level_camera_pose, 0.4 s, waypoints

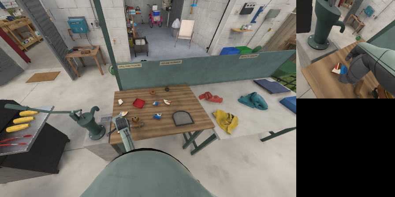R -246 788 382, 0 100 0, -54 0 84, 40, tips 20 16 149, 20 97 150, 8 52 90, -14 49 80. Base. Camera 842, 0 74 67, 100 0 0
R439697345500600500446500584040t500500500i500500500m500500500r500500500 B500500500

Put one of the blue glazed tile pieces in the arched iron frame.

R439706346500600500446500584040t499500500m500500501r500500499
